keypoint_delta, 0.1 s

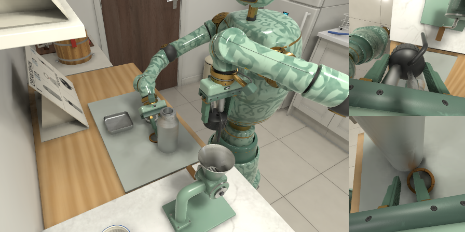R -38 658 706, 36 70 -61, -87 0 -50, 26. L 135 424 531, 1 100 0, -90 1 -44, 68. Base. Camera 694, 2 63 78, 100 -3 0

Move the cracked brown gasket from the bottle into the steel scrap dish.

R500510501500499499500499499 L500499500509501505491501496 B500500500
